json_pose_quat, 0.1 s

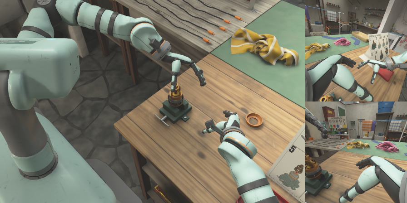R 507 -89 128, 5 70 -71, 100 -7 0, 81, tips 13 -10 103, 18 89 104, 3 90 105. L 484 12 243, -40 -68 -62, -91 39 16, 81, tips 13 10 103, 18 -89 104, 3 -90 105. Base. Camera 62 -325 839, 40 48 -78, 72 -69 -6
{"right": {"position": [0.507, -0.089, 0.128], "rotation": [0.259, -0.675, -0.633, -0.277], "gripper": 0.081, "thumb": [0.013, -0.010, 0.103], "index": [0.018, 0.089, 0.104], "middle": [0.003, 0.090, 0.105]}, "left": {"position": [0.484, 0.012, 0.243], "rotation": [0.398, 0.523, -0.732, 0.178], "gripper": 0.081, "thumb": [0.013, 0.010, 0.103], "index": [0.018, -0.089, 0.104], "middle": [0.003, -0.090, 0.105]}, "base": [0.000, 0.000, 0.000]}

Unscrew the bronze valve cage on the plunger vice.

{"right": {"position": [0.507, -0.089, 0.129], "rotation": [0.259, -0.675, -0.633, -0.276]}, "left": {"position": [0.497, 0.046, 0.217], "rotation": [0.204, 0.469, -0.853, 0.101], "middle": [0.003, -0.089, 0.105]}}
